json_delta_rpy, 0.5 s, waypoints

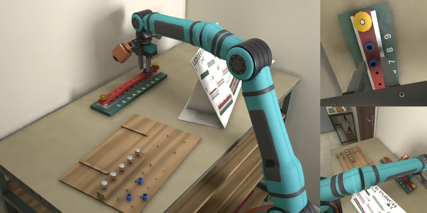R 874 -139 80, 0 1 -100, -100 -7 0, 28. Base. Camera -143 1001 878, 53 -65 -55, -78 -63 0

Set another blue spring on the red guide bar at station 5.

{"arm": {"position": {"x": -66.3, "y": 79.2, "z": 55.8}, "rotation": {"roll": 0.1, "pitch": 0.1, "yaw": -4.7}}, "base": {"forward": 0.0, "left": -0.1, "turn_left": 0.0}}
